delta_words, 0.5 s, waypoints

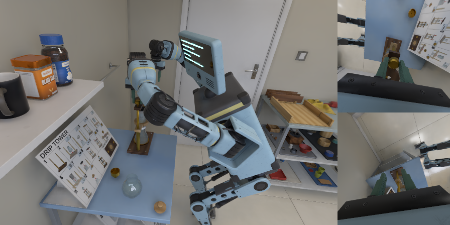R -59 402 1176, 0 100 1, 95 0 -30, 41. L -129 417 860, 0 100 0, -100 0 8, 29. Base. Camera 754, 4 48 88, 100 -7 0

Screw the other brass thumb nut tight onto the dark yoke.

R right 0 L right 1 down 3 near 2 close 16
